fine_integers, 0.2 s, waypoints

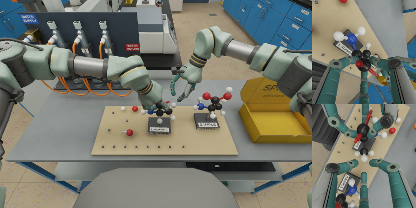R 550 -99 944, -19 33 -92, 98 -2 -20, 32, tips 0 -24 146, 20 12 146, -22 12 146. L 506 -14 936, 28 -34 -90, 93 -13 34, 26, tips 0 20 144, 17 -11 145, -19 -11 145. Base. Head 0 48. Camera 105 -1 1391, 66 0 -75, 0 -100 0
55012,-9913,94389,-20009,-18993,-1363,3213,0,-2388,14599,2034,1175,14608,-2153,1235,14644,50579,-1450,93598,20699,17034,10,2590,0,2042,14424,1699,-1106,14454,-1935,-1082,14476,0,0,0,14,8391

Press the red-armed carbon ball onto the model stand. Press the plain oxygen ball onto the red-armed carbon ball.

55026,-9907,94396,-20017,-19001,-1364,3196,0,-2398,14599,2050,1216,14584,-2158,1251,14639,50636,-1393,93847,20752,17055,6,2209,0,-1157,12429,-2047,1161,11176,1989,1115,11263,0,0,0,17,8390
